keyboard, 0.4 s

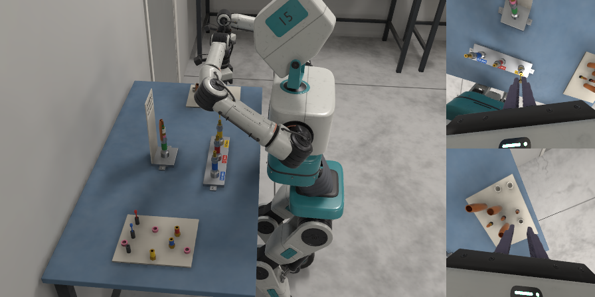R 12 1048 1923, 0 100 0, 60 0 80, 36. L -2 958 1488, 0 100 -1, -39 1 92, 9. Base. Camera 2008, 1 62 78, 100 -1 0

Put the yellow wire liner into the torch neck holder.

L> d1 f4 w2 x2
